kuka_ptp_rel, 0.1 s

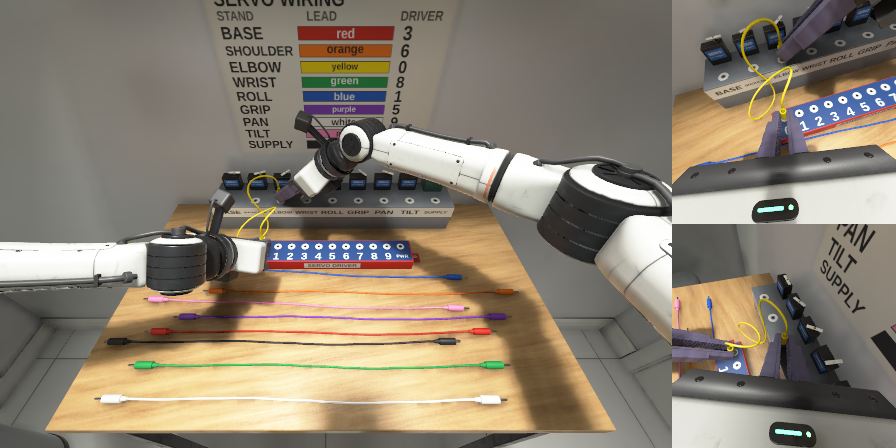R joints 81 8 -90 60 94 -40 -16, 641 119 898, 33 63 -70, 88 -47 0, 11. L joints 82 49 -107 121 24 -61 86, 535 160 849, 71 -12 -70, -17 -99 0, 11. Torso joints 334. Base. Head 0 46. Camera 150 0 1304, 70 0 -72, 0 -100 0

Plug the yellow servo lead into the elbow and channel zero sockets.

R: PTP_REL {A1 0.02, A2 0.00, A3 -0.02, A4 0.02, A5 -0.04, A6 -0.02, A7 0.06}
R: GRIP(25.7)
L: GRIP(25.7)
